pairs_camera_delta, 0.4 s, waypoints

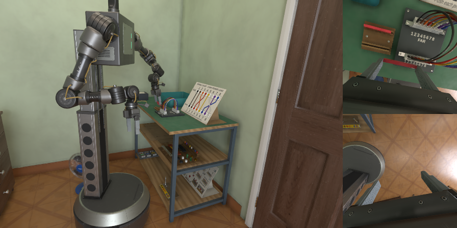R -207 91 1071, 5 99 9, 53 5 -84, 110. L -115 -105 1709, 15 92 36, 42 27 -87, 87. Base. Camera 1265, 5 -96 -28

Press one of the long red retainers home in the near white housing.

R: position x=+0 y=+0 z=+0 | L: position x=+30 y=+29 z=-49 rotation rx=+0.2 ry=-0.1 rz=+0.1 grip=-10 | base forward=+0 left=+0 turn_left=+0.0
